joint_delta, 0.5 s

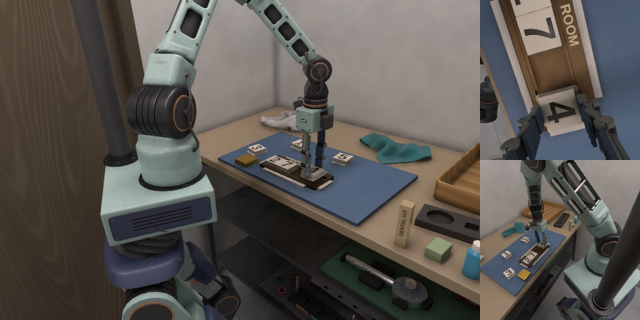R joints -48 37 -41 118 38 39 49, 438 104 67, -1 0 -100, 92 40 -1, 46. Torso joints 374. Base. Camera -4 -683 531, 24 87 -44, 95 -30 -6

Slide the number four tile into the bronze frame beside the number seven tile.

R508508510499508494492488 B500500500
